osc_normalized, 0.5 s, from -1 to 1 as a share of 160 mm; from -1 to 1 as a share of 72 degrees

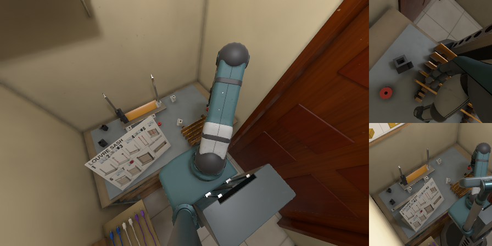R 416 -314 913, 59 -3 -81, -80 6 -59, 51, tips 15 14 124, 24 80 125, 7 80 125. Base. Camera -1 140 1695, 45 -25 -86, -49 -87 0

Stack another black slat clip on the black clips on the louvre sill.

[-0.151, -0.321, -0.044, 0.027, 0.041, -0.216, -0.07, 0.000, 0.000, 0.000, 0.000, 0.000, 0.000, 0.000, 0.000, 0.000, 0.000, 0.000, 0.000]
